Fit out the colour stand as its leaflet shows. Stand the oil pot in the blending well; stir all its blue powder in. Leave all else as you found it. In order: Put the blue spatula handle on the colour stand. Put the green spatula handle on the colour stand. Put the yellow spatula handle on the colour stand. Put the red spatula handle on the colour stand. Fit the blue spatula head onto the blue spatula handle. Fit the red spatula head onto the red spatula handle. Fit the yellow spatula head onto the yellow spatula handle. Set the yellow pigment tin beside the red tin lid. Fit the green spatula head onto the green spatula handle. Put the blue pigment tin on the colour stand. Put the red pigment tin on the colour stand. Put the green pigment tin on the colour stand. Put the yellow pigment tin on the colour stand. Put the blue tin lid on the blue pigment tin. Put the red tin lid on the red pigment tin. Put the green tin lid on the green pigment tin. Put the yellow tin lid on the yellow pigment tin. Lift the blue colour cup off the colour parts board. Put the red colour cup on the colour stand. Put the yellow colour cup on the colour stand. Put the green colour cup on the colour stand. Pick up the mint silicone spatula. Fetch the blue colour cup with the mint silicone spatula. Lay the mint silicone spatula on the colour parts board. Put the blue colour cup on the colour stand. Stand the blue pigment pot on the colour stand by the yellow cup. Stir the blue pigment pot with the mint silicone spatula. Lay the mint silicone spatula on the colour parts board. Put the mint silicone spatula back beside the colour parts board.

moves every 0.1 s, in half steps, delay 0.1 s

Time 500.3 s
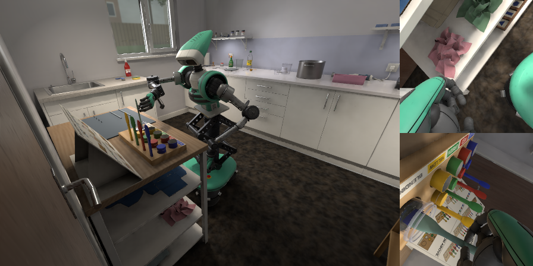C528 R407588489419524446556500417002t518534607i519556608m507545563r490543556l478542551e403574615 L512710505538590519581457540012t517472607i518433608m506457574r490460566l478461559e581612530

R503500478
R532500498t500505498
R541500521t500503498e496500506
R530498532e493498516
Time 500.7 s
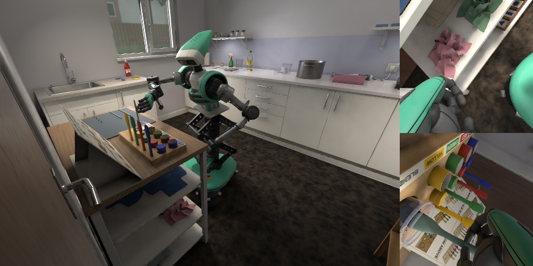C528 R410588488420524446556500417001t518534607i519556608m507544564r490543556l478542551e404574613 L512710505538590519581457540012t517472607i518433608m506457574r490460566l478461559e581612530

R497498522e491496521
R470498502t501505497m500500499
R459500481t500504498
R470500470
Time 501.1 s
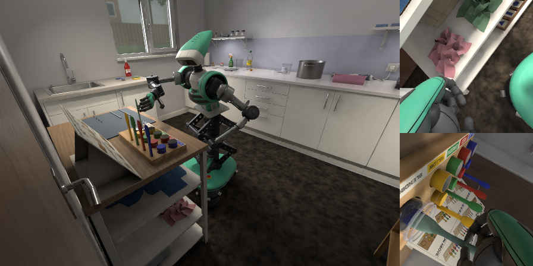C528 R407588489419524446556500417001t518534607i519556608m507544563r490543556l478542551e403574615 L512710505539590519581457540012t517472607i518433608m506457574r490460566l478461559e581612530

R503500478
R532500498
R541498521
R530498532m500500501
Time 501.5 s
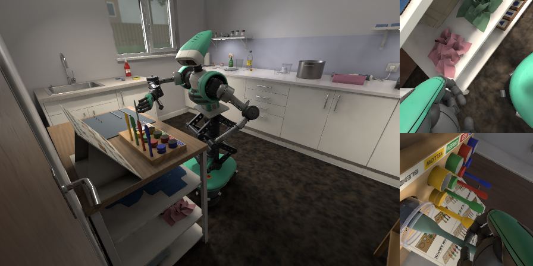C528 R410588488420524446556500417001t518534607i519556608m507544563r490543556l478542551e404574613 L512710505538590519581457540012t517472607i518433608m506457574r490460566l478461559e581612530

R497498522
R470500502
R459500481e502490496
R470500468
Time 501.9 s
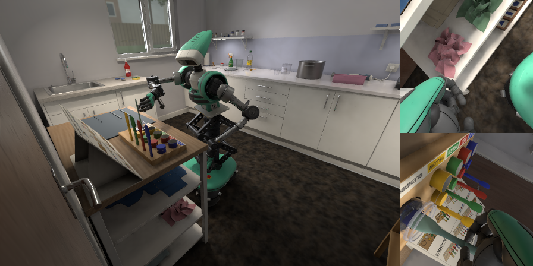C528 R407588489419524446556500417001t518534607i519556608m507544564r490543556l478542551e403574615 L512710505539590519581457540012t517472607i518433608m506457574r490460566l478461559e581612530

R503498478
R532500498t501505497m500500499
R541498521t500504498
R530500532
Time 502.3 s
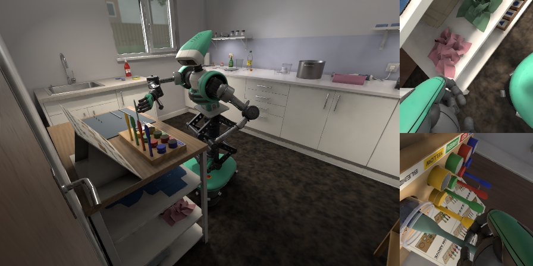C528 R410588488420524446556500417001t518534607i519556608m507544563r490543556l478542551e404574613 L512710505538590519581457540012t517472607i518433608m506457574r490460566l478461559e581612530

R497500522
R470500502
R461498481
R470498470m500500501
